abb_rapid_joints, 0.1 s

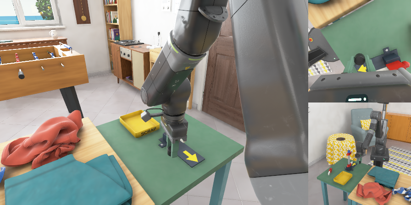R joints 26 39 100 0 41 -78, 417 -248 69, 0 0 -100, 78 -62 -1, 31. Torso joints 411. Base. Camera 183 185 493, 52 -73 -44, -82 -58 -1
MoveAbsJ [26.2,38.8,100.0,0.1,41.4,-77.7], vmax, fine, tool0;
g_MoveTo 30.8;
Set_torso [410.7];
Set_base [0.0,0.0,0.0];

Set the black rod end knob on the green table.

MoveAbsJ [25.9,43.1,101.6,-0.2,35.2,-73.2], vmax, fine, tool0;
g_MoveTo 0.3;
Set_base [0.0,0.2,0.0];
